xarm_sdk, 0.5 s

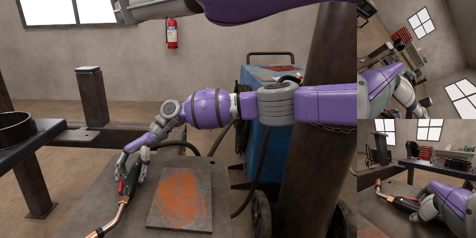R 714 -346 24, 1 48 -88, 98 15 9, 39, tips 16 30 126, 21 93 125, 4 74 124, -15 72 121. L 526 -62 462, 34 -94 4, -93 -33 15, 96, tips 15 12 123, 21 -106 124, 4 -106 125, -13 -107 122. Camera 519 119 410, 12 -91 -39, -99 -12 -2
right.set_servo_cartesian([714.0, -346.1, 24.3, 174.2, -27.9, 101.4])
right.set_gripper_position(341)
right.move_thumb(15.5, 29.8, 126.5)
right.move_index(21.0, 92.7, 125.0)
right.move_middle(3.7, 73.9, 124.2)
right.move_ring(-15.2, 71.7, 120.7)
left.set_servo_cartesian([526.0, -62.1, 462.2, 75.3, -81.2, 34.3])
left.set_gripper_position(850)
left.move_thumb(15.0, 12.0, 123.1)
left.move_index(21.1, -105.6, 124.2)
left.move_middle(4.0, -106.2, 125.3)
left.move_ring(-12.6, -106.9, 121.5)

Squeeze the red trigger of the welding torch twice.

right.set_servo_cartesian([714.7, -346.0, 24.5, 174.2, -28.0, 101.0])
right.set_gripper_position(211)
right.move_thumb(10.9, 63.9, 114.8)
right.move_index(21.0, 93.1, 124.8)
right.move_middle(4.5, 58.6, 118.5)
right.move_ring(-13.2, 57.3, 116.2)
left.set_servo_cartesian([526.0, -61.9, 462.3, 75.2, -81.2, 34.3])
